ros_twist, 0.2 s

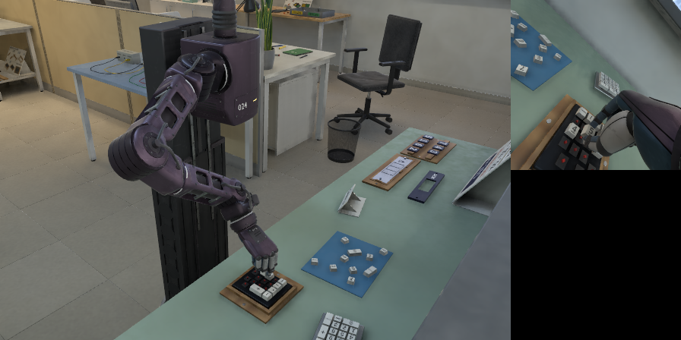R 341 -265 821, 4 -1 -100, 98 -17 4, 6, tips 13 25 105, 13 51 106, 6 37 59, -8 34 52, -18 33 48. Base. Camera 735 -940 1502, -47 75 -47, 85 53 1

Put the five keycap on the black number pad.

twist: {linear: {x: 0.001, y: 0.000, z: -0.012}, angular: {x: 0.00, y: 0.00, z: 0.00}}
gripper: {position: 0.000}
thumb: {thumb_x: 0.000, thumb_y: 0.000, thumb_z: 0.000}
index: {index_x: 0.000, index_y: 0.000, index_z: 0.000}
middle: {middle_x: 0.000, middle_y: 0.000, middle_z: 0.000}
ring: {ring_x: 0.000, ring_y: 0.000, ring_z: 0.000}
little: {little_x: 0.000, little_y: 0.000, little_z: 0.000}
cmd_vel: {linear: {x: 0.000, y: 0.000}, angular: {z: 0.00}}
